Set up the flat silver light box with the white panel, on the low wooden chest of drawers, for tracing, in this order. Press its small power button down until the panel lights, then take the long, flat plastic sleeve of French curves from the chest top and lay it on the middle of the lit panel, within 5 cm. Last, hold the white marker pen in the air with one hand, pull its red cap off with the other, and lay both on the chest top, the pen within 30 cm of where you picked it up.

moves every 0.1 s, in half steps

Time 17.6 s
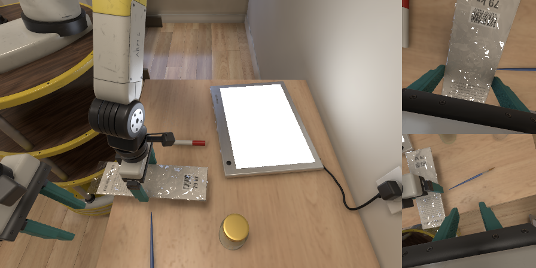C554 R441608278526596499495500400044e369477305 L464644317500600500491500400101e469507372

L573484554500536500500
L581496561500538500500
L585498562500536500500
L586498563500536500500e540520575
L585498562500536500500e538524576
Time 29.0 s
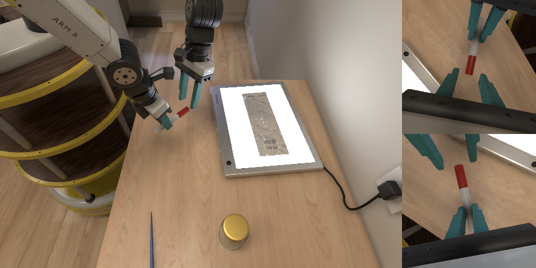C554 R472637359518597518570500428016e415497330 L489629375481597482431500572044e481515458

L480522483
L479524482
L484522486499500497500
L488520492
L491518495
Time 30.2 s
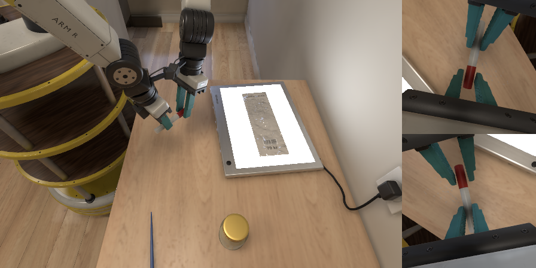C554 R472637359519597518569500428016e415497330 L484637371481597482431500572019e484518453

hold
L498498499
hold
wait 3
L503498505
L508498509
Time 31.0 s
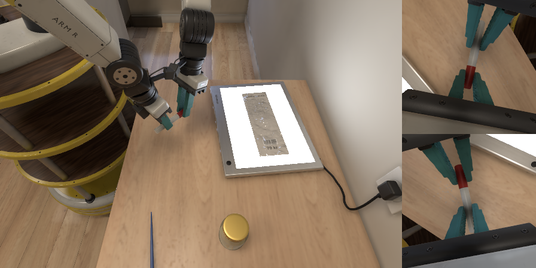C554 R472637359519597518569500428016e415497331 L485637371481596482431500572018e484518453

L511498512
L514500515
L517498518e497510516
L519498519e496512518
L525498525e496510520
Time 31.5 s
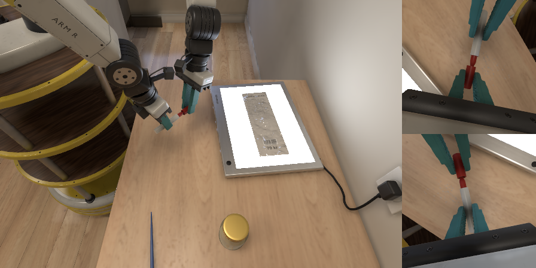C554 R472637359518597518570500428016e415497330 L489637375481596482431500572018e483520457

L528498530e496508520
L525498527e496508518
L518498521e498508512
L509498511e501506504
Le503504499
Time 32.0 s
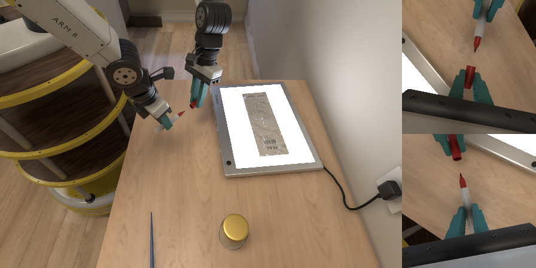C554 R472637359518597518570500428016e415497330 L495637381481596482431500572018e482521461

L498500499
hold
R497500501 L498500499
R496512501 L497512501
R496528499 L499528502
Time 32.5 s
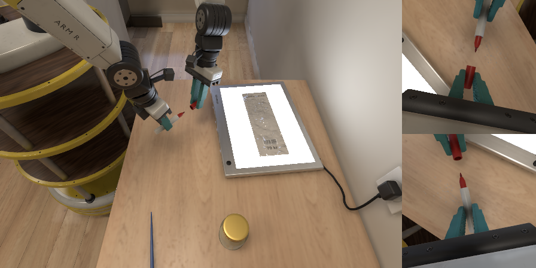C554 R472639359518597518570500428016e416498330 L495639381481596482431500572018e482522461

R498548499 L501546503
R498562499 L501560504e513548492
R498564499 L501564503e513552492
R498560499 L501560503e512548489
R497550501 L499548502e510540491
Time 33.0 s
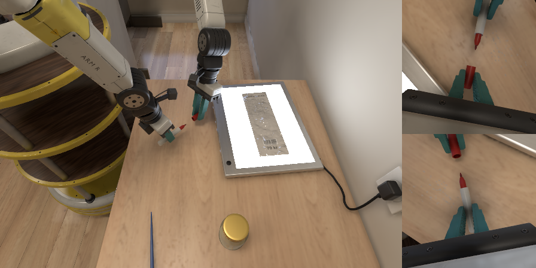C554 R472656359518597518570500428016e422510332 L496656382481596482431500572018e485533459

R497536501 L499536502e507530492
R498524499 L499526502e505522491
R498516499 L498516499e504516493
R498512499 L498512499e504514495
R498510499 L497510501e501512496
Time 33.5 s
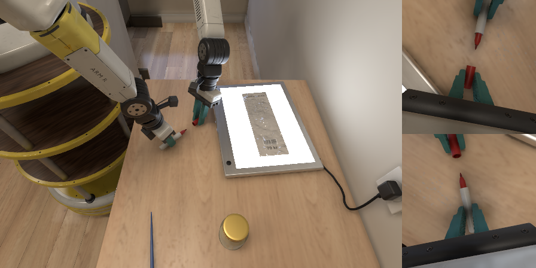C554 R472662359518597518570500428016e425516333 L496662382481596482431500572018e486538458

R497506501 Le501508496
L498500499
hold
hold
R498500499500500500528 L498500499501500498526
hold
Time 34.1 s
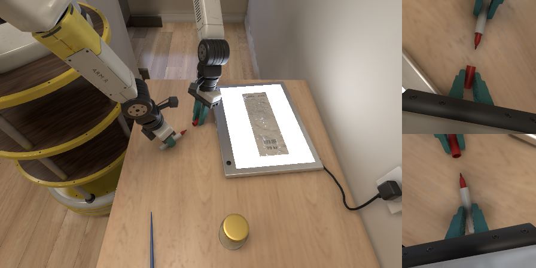C554 R472662359518597518570500428016e425516333 L496662382482597482431500572018e486539457

hold
hold
hold
hold
R497490501 L497488501
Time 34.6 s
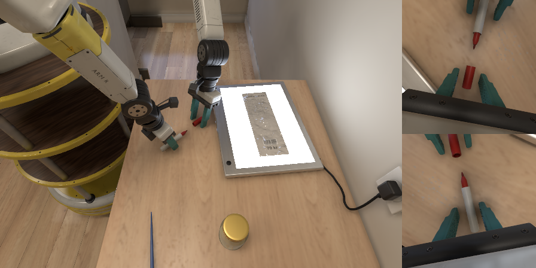C554 R472663359518597518570500428044e425517333 L496663382482597482431500572044e486539457

R497476501 L497474501
R496462499501500498504 L499462502500500500504
R495452496 L503454503e494478513
R492440493500500500514 L506440506500500500514
R487424489 L509424511
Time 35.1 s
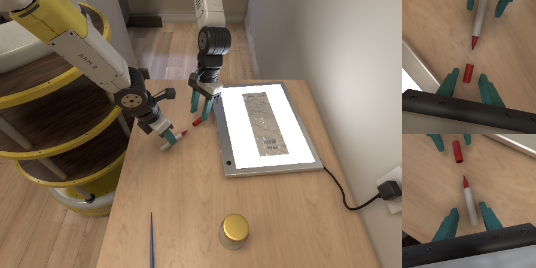C554 R471652358519597518569500428056e421507332 L497652383482597482431500572044e485531460

R481416487500500500510 L513416513500500500522
R483418488 L511418512e480456521
R487432489500500500504 L509432511499500502504
R490450492 L508450509
R491472495 L504470506500500500500
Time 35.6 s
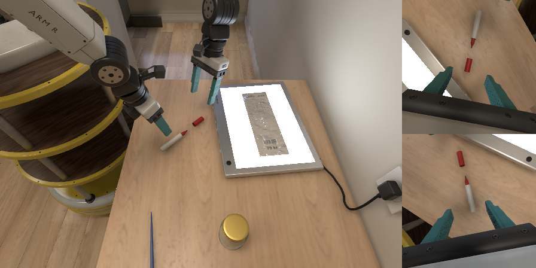C554 R468633355519597517569499428070e410492328 L500633386481597482431500572070e480519465

R496488499
hold
hold
hold
hold
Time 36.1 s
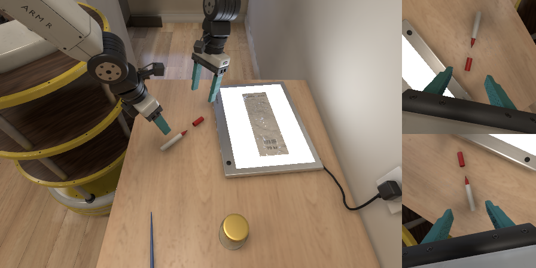C554 R468631355519597518569499428070e409491327 L501631387482597482431500572070e479518465

hold
hold
hold
hold
hold
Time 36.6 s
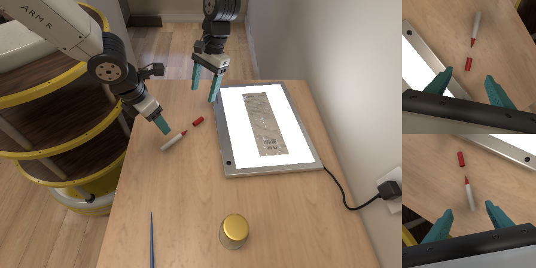C554 R468631355519597518569499428070e409491327 L501631387482597482431500572070e479518465

hold
hold
hold
hold
hold
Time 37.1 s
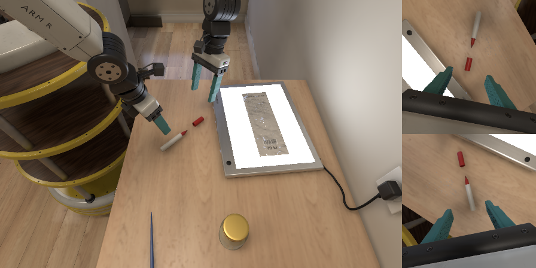C554 R468631355519597518569499428070e409491327 L501631387482597482431500572070e479518465

done
